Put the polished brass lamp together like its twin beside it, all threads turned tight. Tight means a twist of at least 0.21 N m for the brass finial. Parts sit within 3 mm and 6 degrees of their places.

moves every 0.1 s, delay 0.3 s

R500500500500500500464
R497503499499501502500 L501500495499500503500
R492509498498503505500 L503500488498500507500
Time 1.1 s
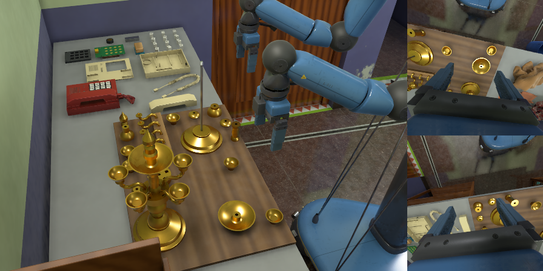C541 R540685559500600500529500404094e615650544 L545670444500600500529500404094e620637439

R486518496498506510500 L507502478496500512500
R479526494497508516500 L511503467495500518500
R474532492496510520500 L515501460493500523500
R470535492496511522500 L518498457492500525500
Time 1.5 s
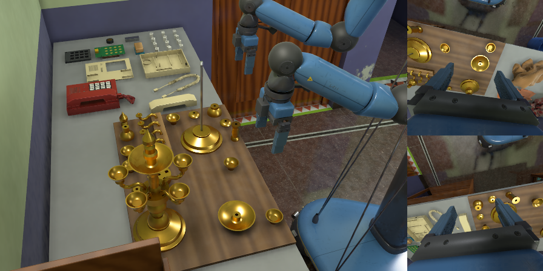C541 R538687558497600499527500404089e615650544 L545670442495600499529500404094e623639438

R469537492497511523500 L521496457493500523500
R469537493498512523500 L523494458494500520500
R470535494500511522500 L523494461495500517500
R473534495501510520500 L522495464496500513500
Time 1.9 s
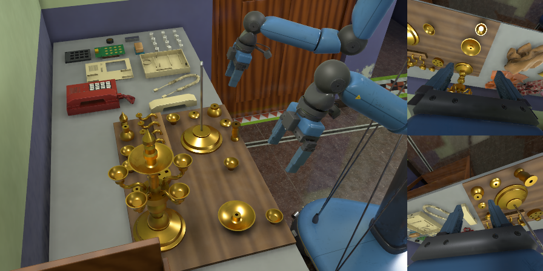C541 R525702555466594496511500401058e622652542 L552670423460591488529500404094e645649434

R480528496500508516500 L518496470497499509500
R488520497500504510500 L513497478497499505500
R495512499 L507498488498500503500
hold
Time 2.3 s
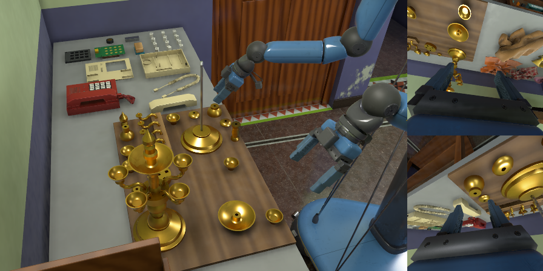C541 R513718552439580503495500400058e626653541 L562668407440578483529501404094e667654434

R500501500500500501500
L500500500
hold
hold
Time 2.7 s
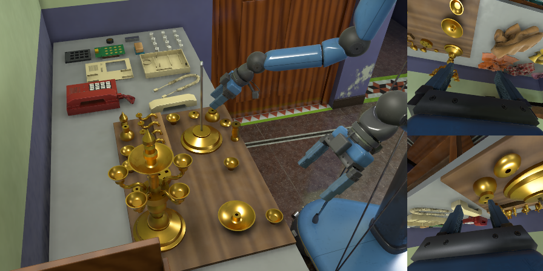C541 R510722552435576504493500400058e624652541 L565667402437575481529500404094e672654435

R499498496
R497496491
R496495487
R496495484
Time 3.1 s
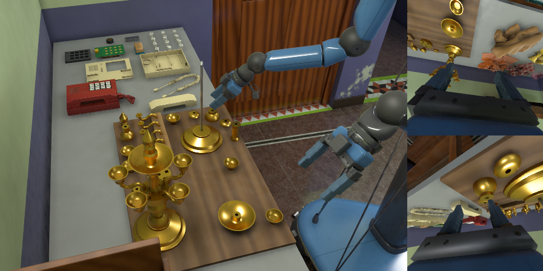C541 R511722552434575504493500400058e624652540 L565667402437575481529500404094e672654435

R496499486
R498505492
R499507497
hold
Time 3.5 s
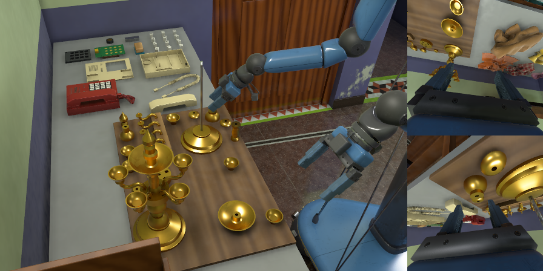C541 R509720546434575504493500400058e624652539 L565667402437575481529500404094e672654435

R500500500
hold
hold
R500503500
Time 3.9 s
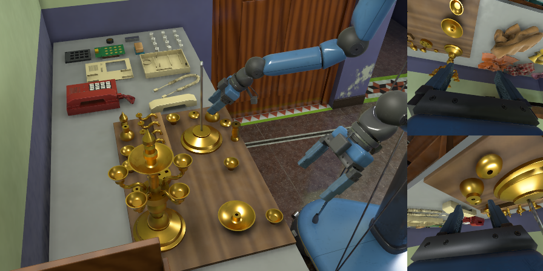C541 R508722544434575504493500400058e622652539 L565667402437575481529500404094e672654435

R499509500500501500460
R499510500500501500460
R500507500500500499460
R500503500500500500460
R500500500500500500460
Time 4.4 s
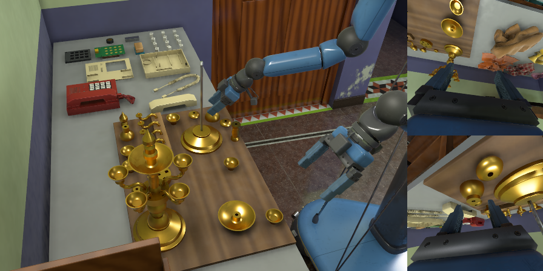C541 R508724544434575505493500400058e622652539 L565667402437575481529500404094e672654435

hold
hold
hold
hold
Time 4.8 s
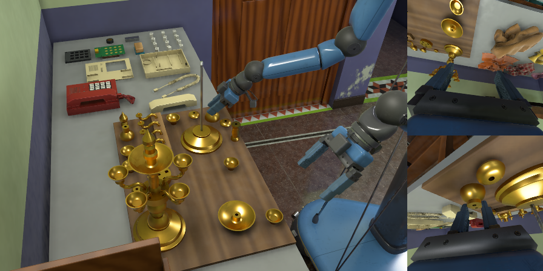C541 R508726544435576505492500400031e621651539 L565667402437575481529500404094e672654435

R500491500
R500481499
R498468497500499501500
R498458494
R496451492500498500500
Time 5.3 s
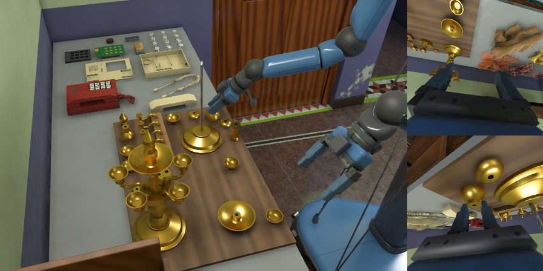C541 R508724544435576505492500400031e621652539 L565667402437575481529500404094e672654435

R495449490500498500500 L501500500
R494449489500498500500
R494449489500498500500
R494449488500497501500
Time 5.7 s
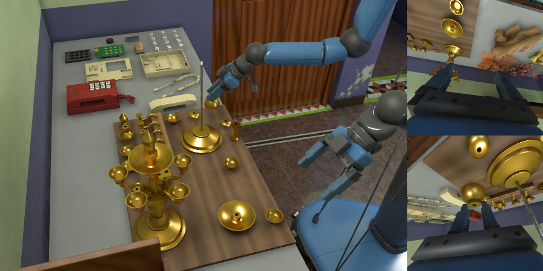C541 R507706542435576503495500400031e625652539 L565667402437575481529500404094e672654435

R494449487500497501500
R494449487
R494449487500498500500
R495450486500497500500
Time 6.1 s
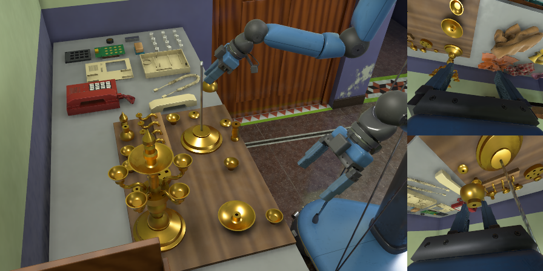C541 R505684536435576501498500400031e623652538 L565667402437575481529500404094e672654435

R495450485
R495451483500498501500
R495452480500497501500
R495458477500497500500
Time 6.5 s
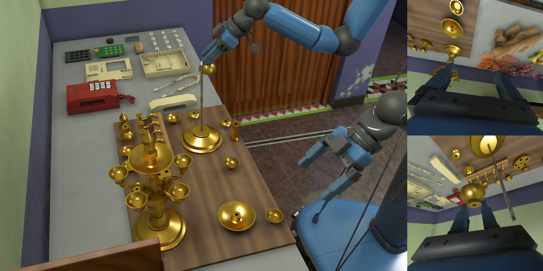C541 R503662531435576499502500400031e615650537 L565667402437575481529500404094e672654435

R495467475500497500500
R495480475500497500500
R494493477500496500500
R496503483
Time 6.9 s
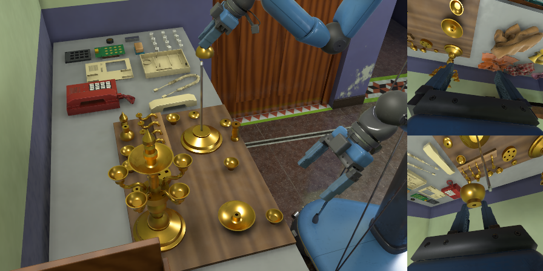C541 R500644522435576497505500400031e604646533 L565667402437575481529500404094e672654435

R498507489499498501500
R500505495
R501501499500500500500
hold
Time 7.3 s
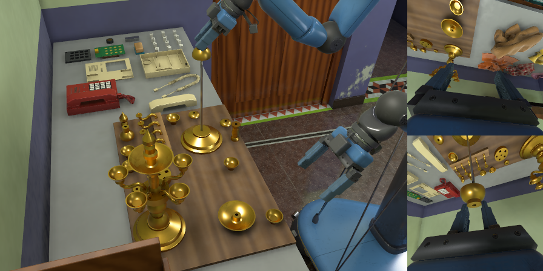C541 R498642513435576494510500400031e600643530 L565668402437575481529500404094e672654435

hold
hold
R500501500
R501504501
R501505501
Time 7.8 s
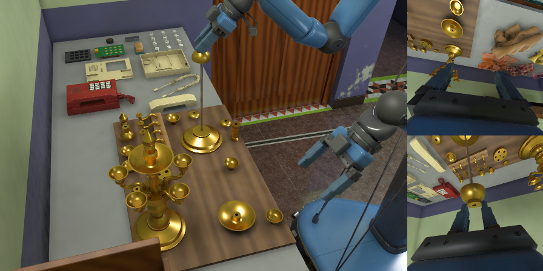C541 R498643512435576493510500401031e601644530 L565667402437575481529500404094e672654435

R501504500
R501504500
R501504500
R501505500
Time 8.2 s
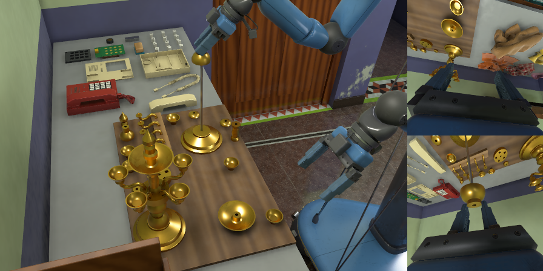C541 R498645512435576493510500401031e601644530 L565667402437575481529500404094e672654435

R501504500
R501504500
R501504500
R501505500
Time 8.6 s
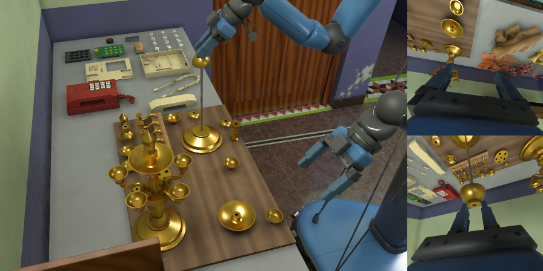C541 R498647512435576493510500401031e603645530 L565667402437575481529500404094e672654435

R501504500
hold
hold
hold
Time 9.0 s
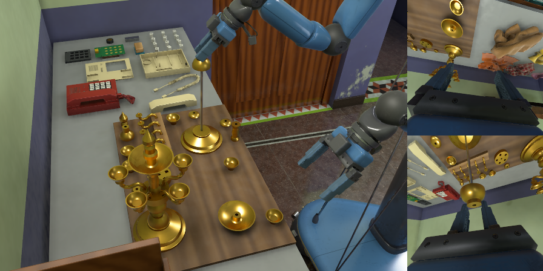C541 R498650512435576493510500401031e604645530 L565667402437575481529500404094e672654435

hold
hold
R501498500
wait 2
R500506500
R500515500
R501527500
R501536500
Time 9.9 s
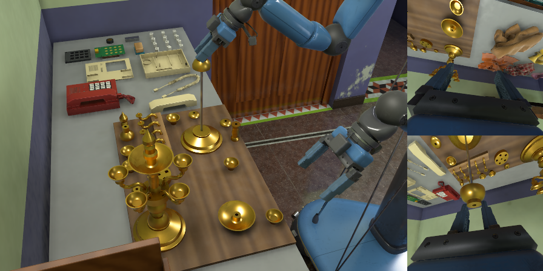C541 R498650512435576493510500401031e604645530 L565667402437575481529500404094e672654435

R501543500
R501545500
R501547500
R502547500
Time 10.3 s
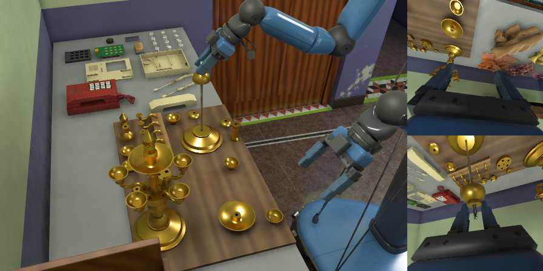C541 R498664512435576493510500401031e608647531 L565667402437575481529500404094e672654435

R502547501
R501547501
R501547500
R501545500
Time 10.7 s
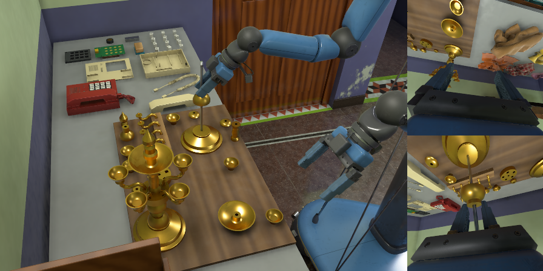C541 R498685512435576493510500401031e614649532 L565667402437575481529500404094e672654435

R501538500
R501530500
R501521500
R501512500
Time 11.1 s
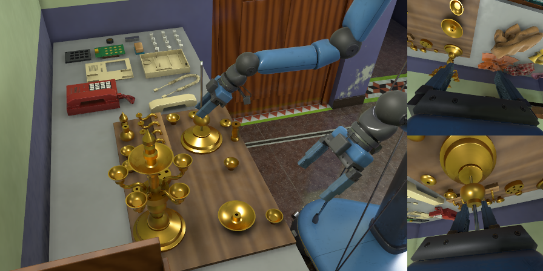C541 R498706512435576493510500401031e614649532 L565667402437575481529500404094e672654435

R501505500
hold
hold
hold
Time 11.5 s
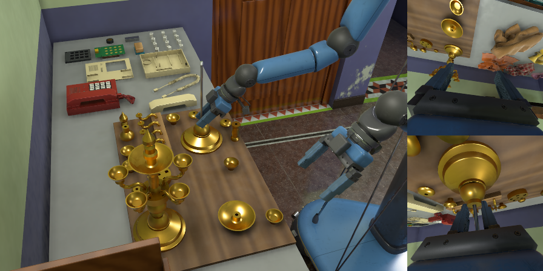C541 R498714512435576493510500401031e612649532 L565667402437575481529500404094e672654435

R501499500500500500516
hold
hold
hold
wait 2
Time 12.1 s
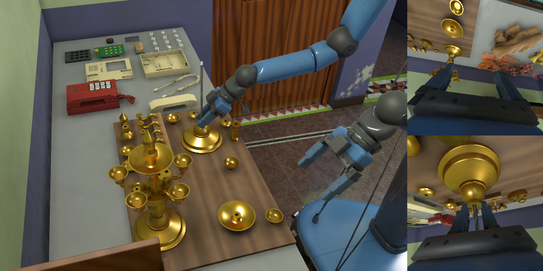C541 R498715512435576493510500401031e612649532 L565667402437575481529500404094e672654435

R504498501
R512494502
R519492506
R524493511
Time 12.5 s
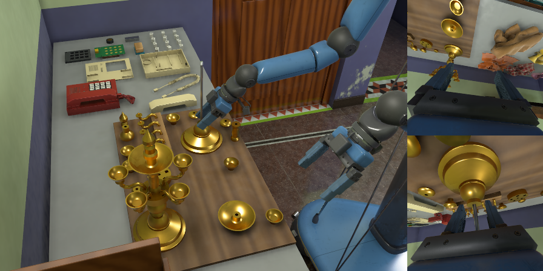C541 R498714512435576493510500401047e612649532 L565667402437575481529500404094e672654435

R523497517
R519503522
R516508524500500500524
R515511522
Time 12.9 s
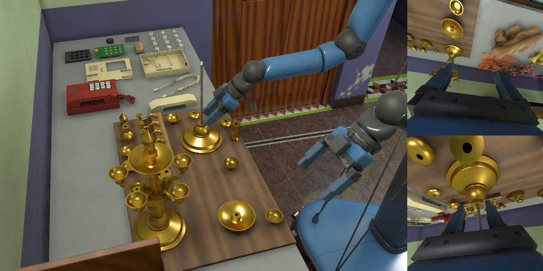C541 R504712514435576493510500401047e621651534 L565668402437575481529500404094e672654435

R516516523
R519522526
R519525522
R511522513
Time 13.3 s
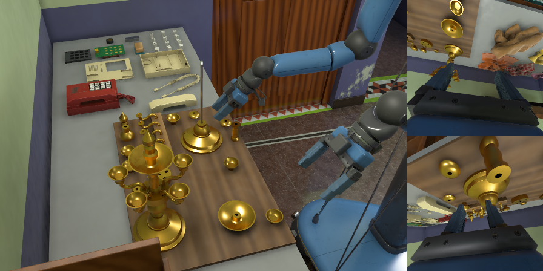C541 R513714523435576493510500401048e629653537 L565667402437575481529500404094e672654435

R505516506
hold
R500501500
hold
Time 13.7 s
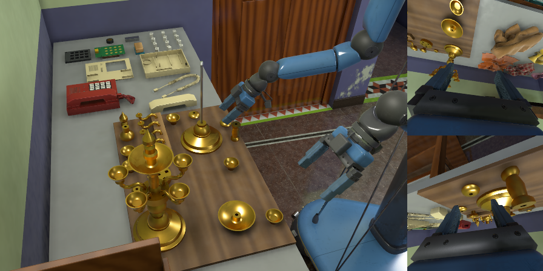C541 R520724533435576493510500401071e634654538 L565667402437575481529500404094e672654435

hold
R500505500
R500510500
R500511500
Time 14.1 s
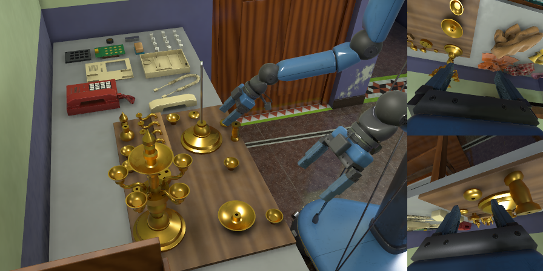C541 R520726534435576493510500401071e634654538 L565667402437575481529500404094e672654435

R500511500500500501460
R500508500500500501460
R500504500500500500460
hold
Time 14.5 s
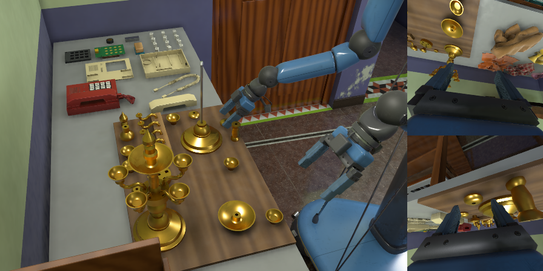C541 R520730534435576493510500401071e632654538 L565667402437575481529500404094e672654435

hold
R500499500500500500460
R500500500500500500460
R500500500500500500490
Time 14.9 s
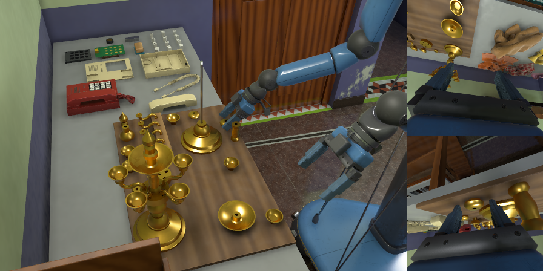C541 R520732534435575493510500401057e631653538 L565667402437575481529500404094e672654435

R500500500500500500490
R500500500500500500490
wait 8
R500492500
R499482499
R496468498
R495458497
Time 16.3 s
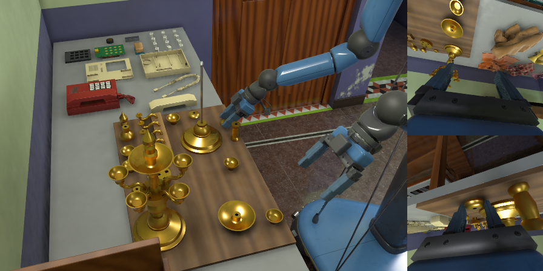C541 R520732534435575493510500401043e631653538 L565667402437575481529500404094e672654435

R494452496
R493450495
R492449495
R491450495
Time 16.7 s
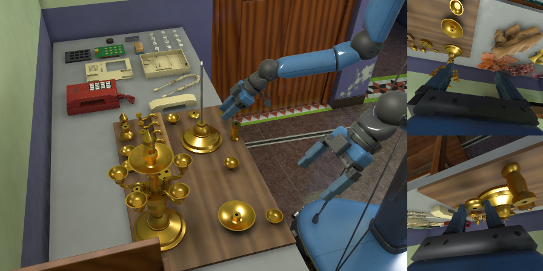C541 R519720533435576493510500401043e634654538 L565667402437575481529500404094e672654435

R490450495
R490449494
R490449493
R490450493
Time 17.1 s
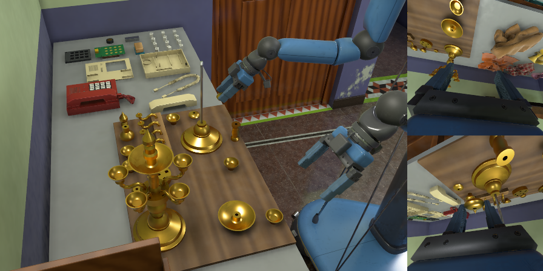C541 R516700531435575493510500401043e634654538 L565667402437575481529500404094e672654435

R489450492
R488451490
R487453488
R486456485
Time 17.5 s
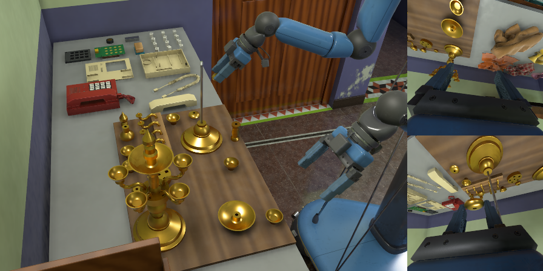C541 R512678528435575493510500401043e627653537 L565667402437575481529500404094e672654435

R485465482
R484475481
R484483479
R485488479
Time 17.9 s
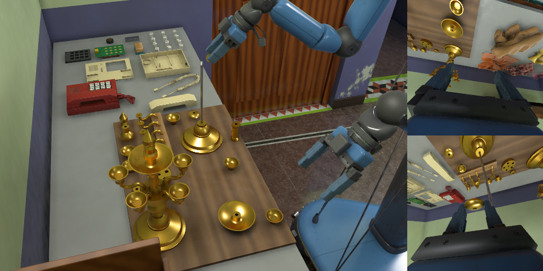C541 R506655523435575493510500401043e614650535 L565667402437575481529500404094e672654435

R491498486
R496507493
R500507498
R501502501
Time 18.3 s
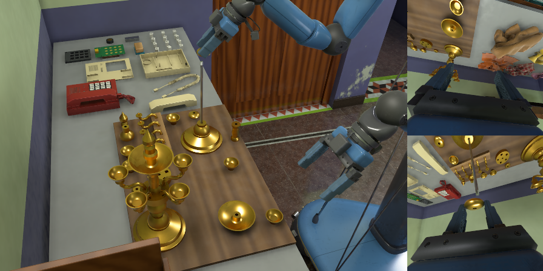C541 R500647515435576493510500401043e604645531 L565667402437575481529500404094e672654435

hold
hold
hold
R501502500
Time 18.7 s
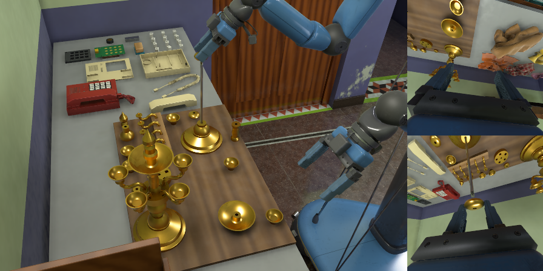C541 R498649512435575493510500401043e604645530 L565667402437575481529500404094e672654435

R501504501
R501505501
R501505500
R500505500
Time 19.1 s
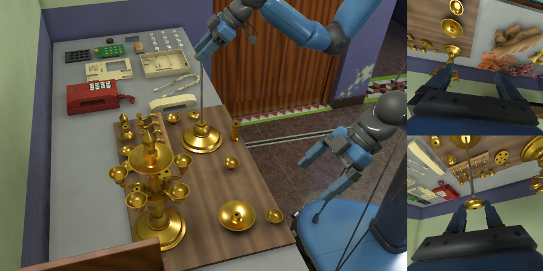C541 R498650512435575493510500401043e604645530 L565667402437575481529500404094e672654435

R500505500
R500505500
R501505500
R501505500
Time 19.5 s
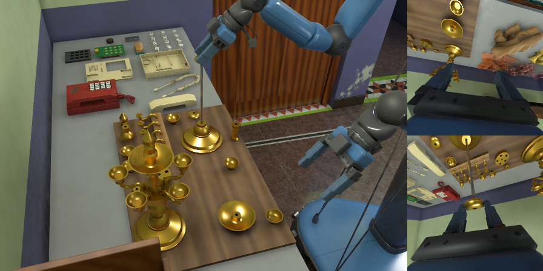C541 R498652512435575493510500401043e605646531 L565667402437575481529500404094e672654435

R500505500
R500505500
R500506500
hold
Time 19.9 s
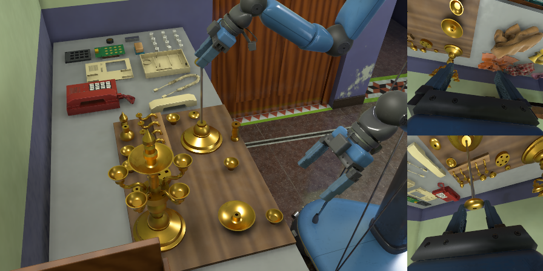C541 R498654512434575493510500401043e606646531 L565667402437575481529500404094e672654435

R499501500500500500500
R499501500500500499500
hold
hold
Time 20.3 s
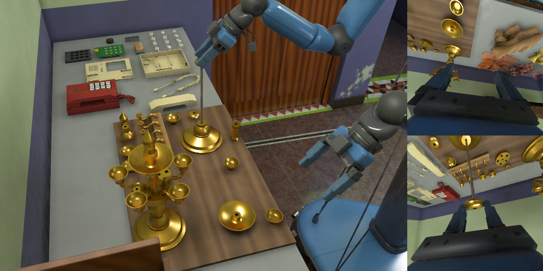C541 R498654512434574493510500401043e607647531 L565667402437575481529500404094e672654435

hold
hold
hold
R501498500
hold
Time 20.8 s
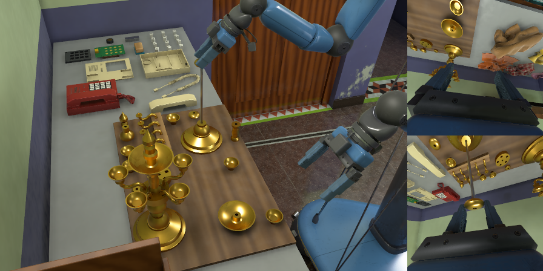C541 R498655512434575493510500401043e606647531 L565667402437575481529500404094e672654435

R502500500500500499500
R501503500
R501504500
R501503500
hold
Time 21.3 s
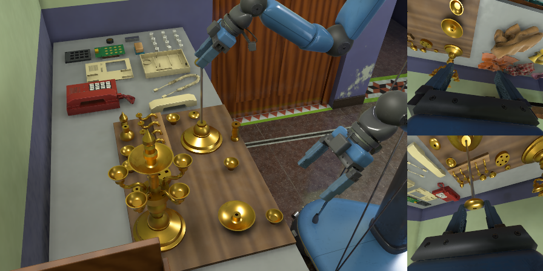C541 R498655512435575493510500401043e606647531 L565667402437575481529500404094e672654435

hold
hold
hold
hold
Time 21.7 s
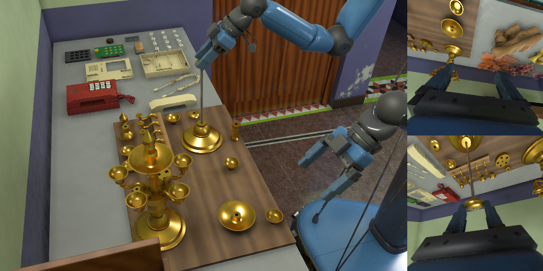C541 R498656512435576493510500401043e607647531 L565667402437575481529500404094e672654435

R501498500
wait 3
R501507500
R501517500
R501529500
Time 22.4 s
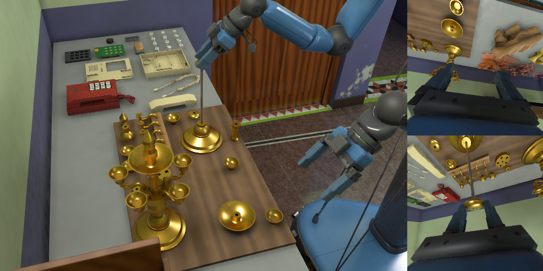C541 R498656512435576493510500401043e607647531 L565667402437575481529500404094e672654435

R501538501
R501545501
R501548500
R502549500
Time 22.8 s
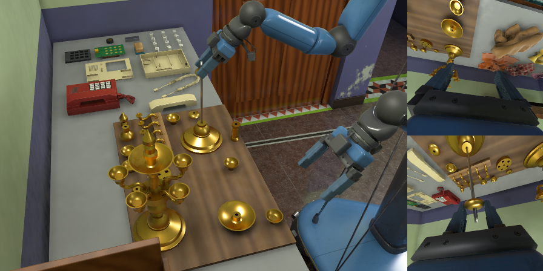C541 R498665512435576493510500401043e609648531 L565667402437575481529500404094e672654435

R502548500
R501549501
R501547501
R501541500
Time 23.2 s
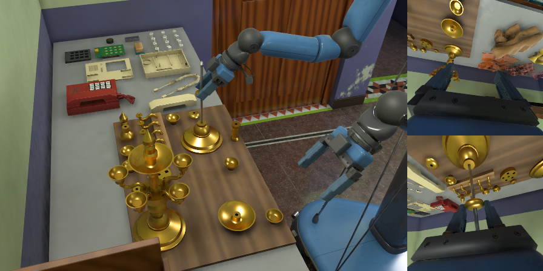C541 R499687512435576493510500401042e614650533 L565667402437575481529500404094e672654435

R500533500
R500522500
R501514500
R501506500
